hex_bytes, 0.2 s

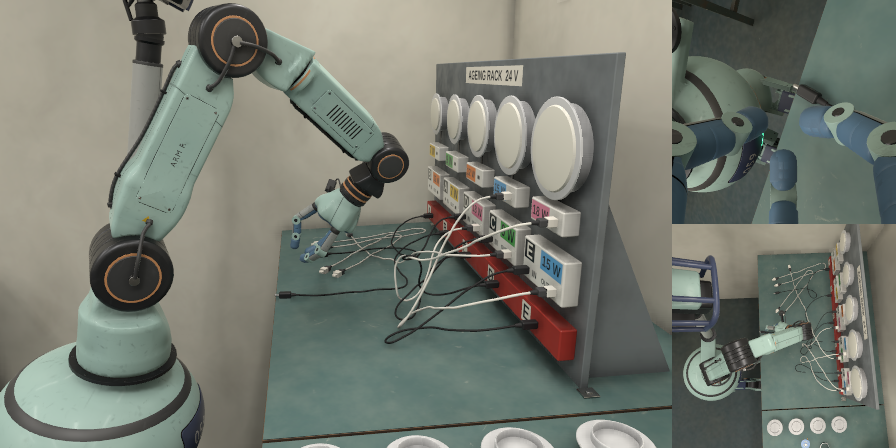R -78 344 981, -65 75 14, 73 67 -16, 24, tips 0 -20 147, 17 10 146, -17 10 146. Base. Camera 1252, -1 29 96, 100 4 0

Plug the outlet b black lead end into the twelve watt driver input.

7FD84A85881C7FB804D47800800800800800800800800800800800800
